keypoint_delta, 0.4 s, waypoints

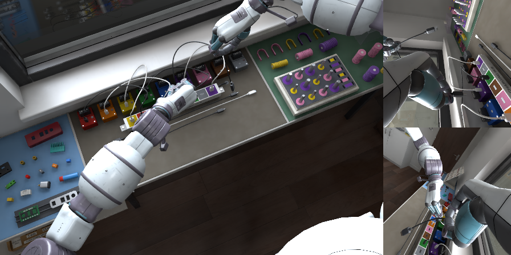R 88 962 623, -20 97 -10, -89 -22 -40, 0, tips 24 51 134, 28 67 136, 9 56 79. L -56 1113 585, -23 62 75, -90 16 -40, 0, tips 22 -47 154, 25 -67 156, 9 -55 80. Base. Camera 1299, 0 93 37, 100 0 0

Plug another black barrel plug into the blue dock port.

R471533526481496491482493491t501511494i502489494m499500500 L460548552499500501499500501t501491497i501510497m500501501 B500500500
